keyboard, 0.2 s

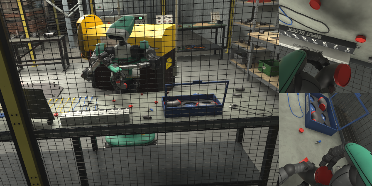R -190 606 1662, 5 100 -4, 89 -6 -46, 32, tips 15 21 124, 24 66 125, 6 70 123, -10 43 56, -22 42 51. L -180 642 1674, 52 -6 -85, 58 -70 41, 33, tips 17 -31 122, 29 -79 126, 8 -80 127, -10 -43 56, -22 -42 51. Base. Camera 809, -2 40 92, 100 6 0

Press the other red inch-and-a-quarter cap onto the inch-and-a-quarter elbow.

R> a1 r18 x15 L> x15
